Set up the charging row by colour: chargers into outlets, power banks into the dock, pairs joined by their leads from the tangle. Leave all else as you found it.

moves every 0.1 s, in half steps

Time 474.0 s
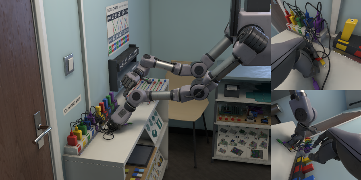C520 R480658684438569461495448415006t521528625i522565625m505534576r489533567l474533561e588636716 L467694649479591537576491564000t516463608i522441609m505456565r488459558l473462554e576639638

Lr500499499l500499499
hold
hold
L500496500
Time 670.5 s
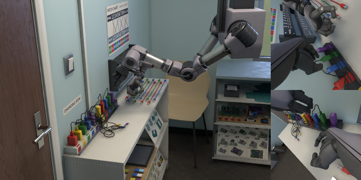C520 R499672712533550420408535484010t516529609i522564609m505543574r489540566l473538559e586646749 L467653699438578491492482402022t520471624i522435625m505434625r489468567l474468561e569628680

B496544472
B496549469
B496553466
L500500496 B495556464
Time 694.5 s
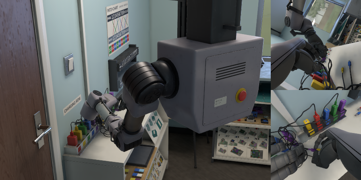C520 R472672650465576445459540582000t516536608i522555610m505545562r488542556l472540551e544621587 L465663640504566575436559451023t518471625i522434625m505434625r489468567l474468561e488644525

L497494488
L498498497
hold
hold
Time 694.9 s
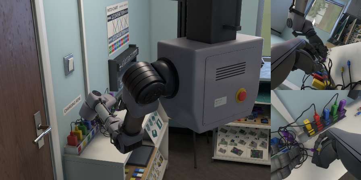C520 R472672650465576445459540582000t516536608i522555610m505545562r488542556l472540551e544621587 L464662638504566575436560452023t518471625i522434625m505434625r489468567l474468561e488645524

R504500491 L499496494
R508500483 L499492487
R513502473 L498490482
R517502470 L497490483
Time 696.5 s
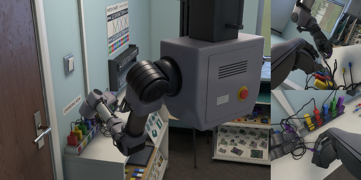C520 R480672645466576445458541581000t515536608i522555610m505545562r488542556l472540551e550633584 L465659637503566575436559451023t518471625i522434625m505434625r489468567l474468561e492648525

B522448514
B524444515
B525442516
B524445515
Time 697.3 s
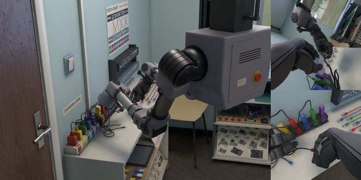C520 R493672678470576442452540578000t515536608i522555610m505545562r488543556l472541550e568632621 L480659669497566575441560446023t518471625i522434625m505434625r489468567l474468561e514648558

hold
hold
hold
hold
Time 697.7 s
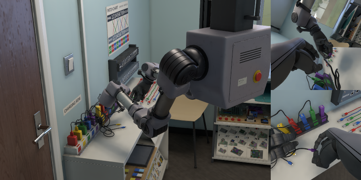C520 R493672677470576442452541578000t515536608i522555610m505545562r488543556l472541550e568633621 L479659668497566575441559446023t518471625i522434625m505434625r489468567l474468561e515648558

hold
hold
hold
R497498502502500499500 L499496498501496490500
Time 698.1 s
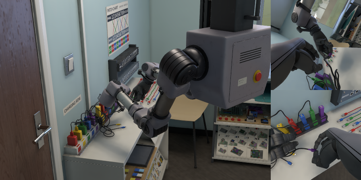C520 R493672678470576442452540578000t515536608i522555610m505545562r488543556l472541550e568633621 L479659668497566575441559446023t518471625i522434625m505434625r489468567l474468561e515648558

R493498504504500500500 L496490498502492480500
R489496505506498499500 L493486497504488472500
R487496506506498499500 L494484494505486466500
R485494507507498500500 L494484494505486464500
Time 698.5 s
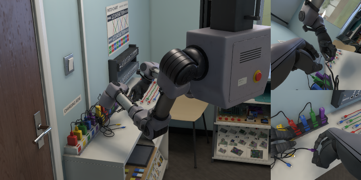C520 R491671679471578445452538579000t515536608i522555610m505545562r488543556l472541550e566631622 L479656668504564577457570443023t518471625i522434625m505434625r489468567l474468561e515649556

R485494507509498499500 L494484494505486464500
R482494509511498498500 L494482494505486464500
R480492510511498498500 L494482494505486464500
R480492510511498498500 L494484494506486465500
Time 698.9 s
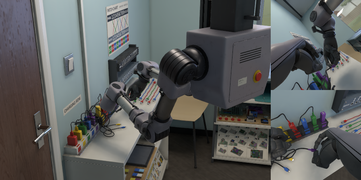C520 R487670681473582450451533581000t515536608i522555610m505545562r488543556l472541550e564628622 L478652667513559580484581443023t518471625i522434625m505434625r489468567l474468561e516651553

R480492510511496498500 L494484494506488468500
R482492509511496498500 L494486494504490472500
R484494508509498499500 L492488495504492476500
R490498504 L496494498503494486500
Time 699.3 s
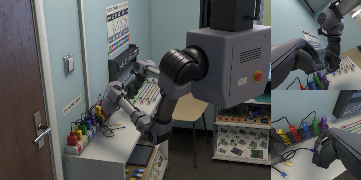C520 R484669683475586455449528582000t515536608i522555610m505545562r488543556l472541550e561624623 L477649666518553583506584446023t518471625i522434625m505434625r489468567l474468561e518653550

hold
hold
hold
L500500500
hold
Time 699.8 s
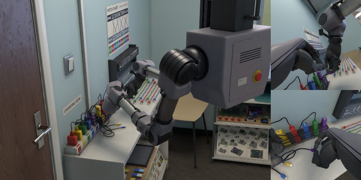C520 R483669683475586456449527582000t515536608i522555610m505545562r488543556l472541550e561624623 L477649666518552584508584446023t518471625i522434625m505434625r489468567l474468561e518653550

hold
L501502497
hold
hold
hold
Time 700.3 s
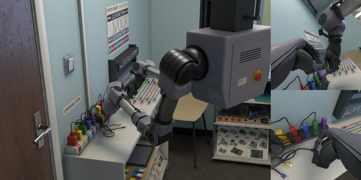C520 R483669683475586456449527582000t515536608i522555610m505545562r488543556l472541550e561624623 L477649665518552583508584446023t518471625i522434625m505434625r489468567l474468561e518653550

R500500493498504501500 L503516508498504504500
R502502485496508505500 L504534514494506506500
R503504482493510507500 L505542516494508506500
R503504482493508507500 L508542516494508506500
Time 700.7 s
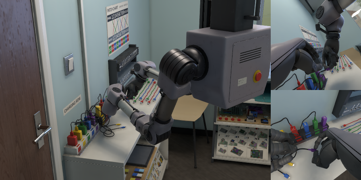C520 R483669681470584455452528583000t515536608i522555610m505545562r488543556l472541550e562627620 L478655667520555581503582444023t518471625i522434625m505434625r489468567l474468561e516652551

R503502482493508507500 L506542517494508509500
R501504483492508505500 L505538516494508506500
R503504489495506503500 L504524510
R500500496 L502508503498502501500
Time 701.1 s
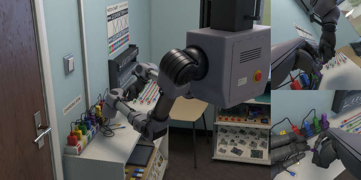C520 R484670677465581452456531584000t515536608i522555610m505545562r488543556l472541550e563631616 L479662670521558578497581441023t518471625i522434625m505434625r489468567l474468561e514650554

hold
hold
hold
hold
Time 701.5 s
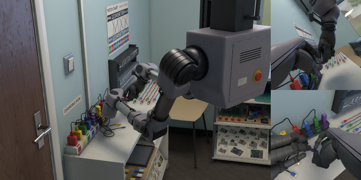C520 R483669677465581453456530585000t515536608i522555610m505545562r488543556l472541550e563631616 L479663670521559578497580440023t518471625i522434625m505434625r489468567l474468561e514650555

L504512514
L507520526
L505518527
L503512517
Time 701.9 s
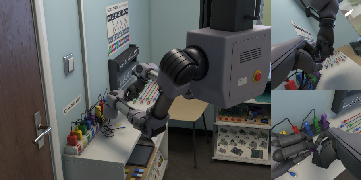C520 R484669677465581453456530585000t515536608i522555610m505545562r488543556l472541550e563631616 L480666675521559578497580441023t518471625i522434625m505434625r489468567l474468561e513648558

L503508508
hold
Rt500503499i499494496
hold
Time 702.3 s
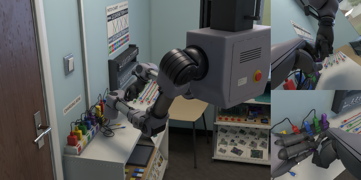C520 R483669677465581453456530585000t515536608i522555610m505545562r488543556l472541550e563631616 L480667676521559578497580441023t518471625i522434625m505434625r489468567l474468561e512647559

Lt501493500i499507500
Lt502486499i498523491
Li498523491
Lt502491499i499518491
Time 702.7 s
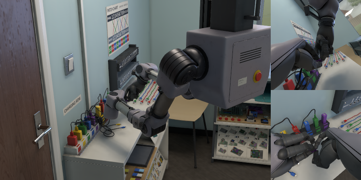C520 R483670677465581453456530584000t514535609i522554609m505545562r488543556l472541550e563631616 L480667676521559578497580441009t519465626i521449621m505434625r489468567l474468561e512647559

Lt502485496i498518488
Ri500496497 Lt503478492i498520486
Rt502503498i500498499m500500502r500499501l500499501 Lt504472488i499520486
Rt502504498m500500503r500499502l500499502 Lt505467484i499520486
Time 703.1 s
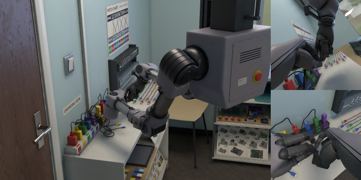C520 R483670677465581453456530585001t514534609i522554609m505545563r488542556l472540551e563631616 L480667676521559578497580440007t520464626i521450619m505434625r489468567l474468561e513647559

Ri500497499 Lt505463481
Rt502504498i500498499m500499502r500500502l500499502 Lt506461478i499520486
Rm500499502r500499502l500499502
Rr500499502
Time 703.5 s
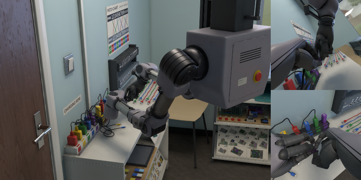C520 R483669677465581453456530585000t514534609i522554609m505544567r488541559l473539554e563631616 L480667676521559578497580440006t521461624i521448620m505434625r489468567l474468561e512647559

Rl500500501
hold
hold
L500498500
L498496501
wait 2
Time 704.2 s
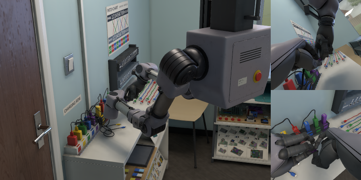C520 R483669677464581453456530585000t515534609i522554609m505544567r488541560l473539554e563631616 L480667676521559578497580440006t521461624i521448620m505434625r489468567l474468561e512647559

Rt501505498i500498500m500500501
hold
Rt501503499i500499500m500500499
Rt500499500i500500499m500500499
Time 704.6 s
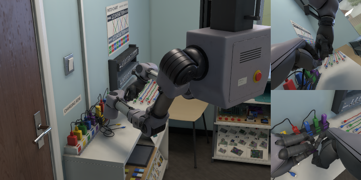C520 R483669677464581453456530585000t515534609i522554609m505544567r488541560l473539554e563631616 L480667676521559578497580440006t521461624i521448620m505434625r489468567l474468561e512647559

Ri500501500
Rt500499500
Rt500499500i500501500
Rt500498500i500502500
Rt500494500i500506500m500500501
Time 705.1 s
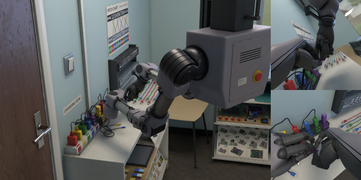C520 R484669677465581453456530584003t514532609i522556608m505544567r488541560l473539554e563631616 L480666676521559578497580441006t521461624i521447620m505434625r489468567l474468561e512647559

Rt501495500i501509501m500500504r500499503l500499503
Rt501498500i501506501m500500505r500499505l500499504
Rt501501500m500500505r500499505l500499504
Rt500502499
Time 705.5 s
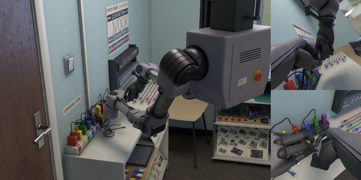C520 R484670677465581453456530584011t515528609i522564609m505544572r489540564l473538558e563631616 L480666676521559578497580441006t521461624i521447620m505434625r489468567l474468561e512647559

Rm500500502r500500502
R503500501l500500501
R507500503m500500501
R513498509
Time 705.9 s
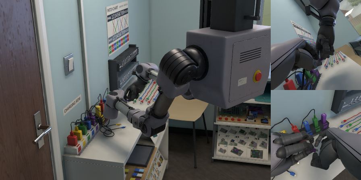C520 R484669677465581453456530584010t515529608i522564609m505544574r489540566l473538559e563631616 L480666676521559578497580440006t521461624i521447620m505434625r489468567l474468561e512647559

R520496513
R532492520
R542484526
R538482526
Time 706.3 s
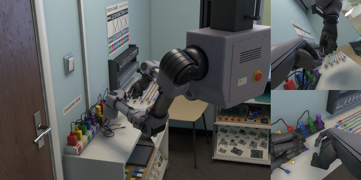C520 R491667682464581453456530585009t515529608i522564609m505544574r489540566l473538560e567633618 L480666676521559578497580440006t521461624i521447620m505434625r489468567l474468561e512647559

R518490514
R504498502
hold
hold
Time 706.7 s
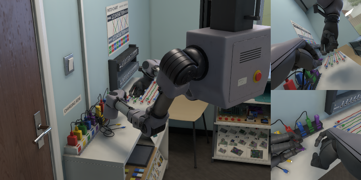C520 R493666683464581453456530584009t515529608i522564609m505544574r489540566l473538560e568634620 L480666676521559578497580440006t521461624i521447620m505434625r489468567l474468561e512647559

hold
R486498497495492496500
R472498494491482489500
R468496494488478489500
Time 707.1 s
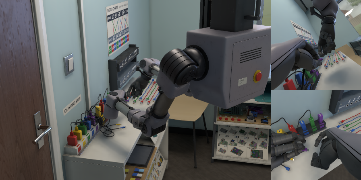C520 R489666682472580446451536579009t515529608i522564609m505544574r489540566l473538560e565629623 L480666676521559578497580440006t521461624i521447620m505434625r489468567l474468561e512647559

R469498491488480489500
R477506486493488493500
R483512480
R489516479
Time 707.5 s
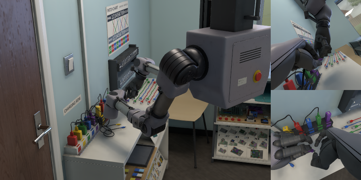C520 R485668678480578441447542573009t515529608i522564609m505544574r489540566l473538560e561621627 L480666676521559578497580440006t521461624i521447620m505434625r489468567l474468561e512647559

R490514485
R494508494 L500500500
hold
R500500500
hold
